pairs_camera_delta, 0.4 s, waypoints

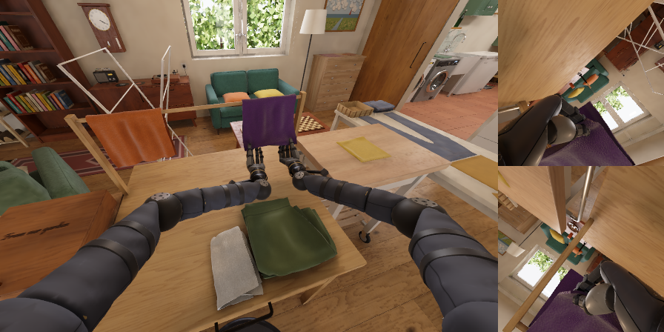R 188 -111 761, -9 -97 22, -6 23 97, 0, tips 15 39 125, 21 51 126, 6 51 126, -12 47 122, -28 49 109. L 5 -82 726, -8 -97 22, 6 -23 -97, 0, tips 17 -42 126, 22 -55 127, 8 -50 127, -13 -49 123, -28 -49 109. Base. Head 0 41. Camera 1438, 0 -75 -66

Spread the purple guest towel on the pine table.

R: position x=+5 y=+10 z=-34 rotation rx=-0.6 ry=+0.7 rz=+0.5 grip=+1 thumb thumb_x=+4 thumb_y=+39 thumb_z=-21 index index_x=-2 index_y=-22 index_z=-11 middle middle_x=-1 middle_y=-11 middle_z=-7 ring ring_x=+0 ring_y=+1 ring_z=+0 little little_x=+0 little_y=+0 little_z=+0 | L: position x=+4 y=+8 z=-29 rotation rx=+0.1 ry=+1.5 rz=+1.2 thumb thumb_x=+3 thumb_y=-42 thumb_z=-22 index index_x=-4 index_y=+24 index_z=-11 middle middle_x=-3 middle_y=+13 middle_z=-7 ring ring_x=+0 ring_y=+2 ring_z=-1 little little_x=+0 little_y=+0 little_z=+0 | base forward=+0 left=+0 turn_left=+0.0
